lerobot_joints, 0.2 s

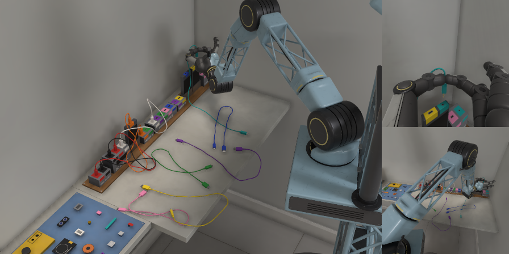R joints 47 62 4 96 7 -74 84, 708 -690 1042, 60 -79 9, -80 -61 -1, 0, tips 0 -11 159, 30 96 175, 0 7 161, -30 96 176. Torso joints 593. Base. Camera 116 1435 2290, 22 -76 -61, -96 -27 -2
{"j1.pos": 47.3, "j2.pos": 62.2, "j3.pos": 3.9, "j4.pos": 96.1, "j5.pos": 7.2, "j6.pos": -74.2, "j7.pos": 84.3, "grip.pos": 0, "thumb_x.pos": 0.0, "thumb_y.pos": -11.0, "thumb_z.pos": 158.7, "index_x.pos": 30.3, "index_y.pos": 96.0, "index_z.pos": 175.3, "middle_x.pos": 0.0, "middle_y.pos": 7.3, "middle_z.pos": 161.3, "ring_x.pos": -30.3, "ring_y.pos": 96.2, "ring_z.pos": 175.7, "t1.pos": 592.6, "forward.pos": 0.0, "left.pos": 0.0, "turn_left.pos": 0.0}

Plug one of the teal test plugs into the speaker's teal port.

{"j1.pos": 47.2, "j2.pos": 63.3, "j3.pos": 3.9, "j4.pos": 95.9, "j5.pos": 7.2, "j6.pos": -75.0, "j7.pos": 84.3, "grip.pos": 0, "thumb_x.pos": 0.0, "thumb_y.pos": 11.0, "thumb_z.pos": 141.7, "index_x.pos": 30.3, "index_y.pos": 94.6, "index_z.pos": 176.0, "middle_x.pos": 0.0, "middle_y.pos": -26.7, "middle_z.pos": 132.3, "ring_x.pos": -30.3, "ring_y.pos": 94.7, "ring_z.pos": 176.4, "t1.pos": 592.6, "forward.pos": 0.0, "left.pos": 0.0, "turn_left.pos": 0.0}
